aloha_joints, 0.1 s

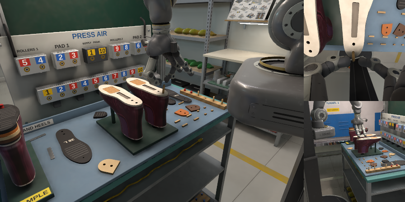R joints 2 13 -6 135 -13 38 95, 421 -60 235, -1 -5 -100, -33 -94 5, 17, tips 0 -21 158, 30 124 157, 0 19 160, -30 123 159. Torso joints 850. Base. Camera 108 547 479, 47 -78 -42, -86 -51 -2
[0.031, 0.230, -0.099, 2.354, -0.226, 0.656, 1.663, 0.11, 0.000, -0.021, 0.158, 0.030, 0.124, 0.157, 0.000, 0.019, 0.160, -0.030, 0.123, 0.159, 0.850, 0.000, 0.000, 0.000]

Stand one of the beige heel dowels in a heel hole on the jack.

[0.084, 0.211, -0.077, 2.369, -0.146, 0.653, 1.566, 0.11, 0.000, -0.022, 0.158, 0.030, 0.124, 0.157, 0.000, 0.019, 0.160, -0.030, 0.125, 0.157, 0.850, 0.000, 0.000, 0.000]
